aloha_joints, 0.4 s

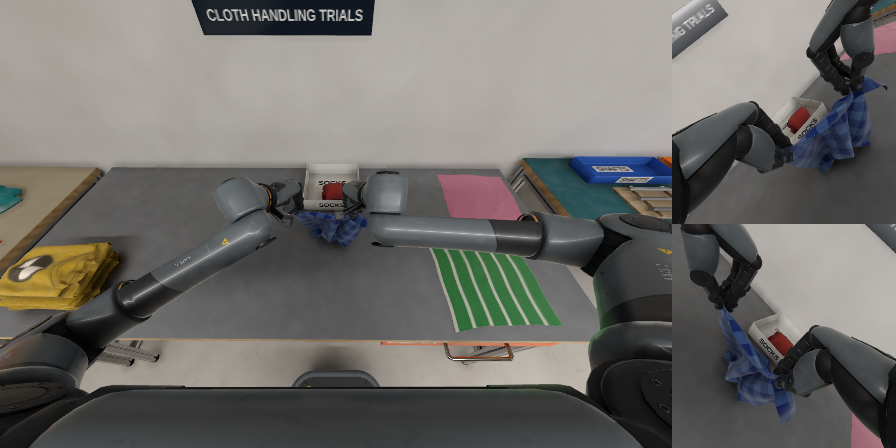R joints 55 57 -73 125 26 -66 75, 537 -42 989, 9 3 -100, 95 28 10, 0, tips 15 38 124, 24 50 125, 6 51 126, -13 48 121. L joints 19 50 -38 128 21 -62 43, 545 108 992, 19 -10 -98, -91 36 -22, 0, tips 16 -41 123, 24 -50 125, 6 -46 124, -13 -47 121. Torso joints 713. Base. Head 0 52. Camera 125 0 1461, 62 0 -79, 0 -100 0
[0.334, 0.866, -0.669, 2.226, 0.370, -1.080, 0.744, 0.00, 0.016, -0.041, 0.123, 0.024, -0.050, 0.125, 0.006, -0.046, 0.124, -0.013, -0.047, 0.121, 0.962, 0.997, -1.279, 2.189, 0.461, -1.156, 1.303, 0.00, 0.015, 0.038, 0.124, 0.024, 0.050, 0.125, 0.006, 0.051, 0.126, -0.013, 0.048, 0.121, 0.713, 0.000, 0.000, 0.000, -0.002, 0.908]

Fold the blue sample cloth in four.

[0.199, 0.891, -0.699, 2.302, 0.251, -1.045, 0.764, 0.00, 0.022, -0.076, 0.104, 0.022, -0.026, 0.113, 0.006, -0.037, 0.118, -0.013, -0.047, 0.121, 0.907, 1.006, -1.340, 2.264, 0.375, -1.193, 1.364, 0.00, 0.022, 0.078, 0.104, 0.022, 0.029, 0.114, 0.006, 0.036, 0.118, -0.013, 0.048, 0.121, 0.713, 0.000, 0.000, 0.000, 0.000, 0.908]
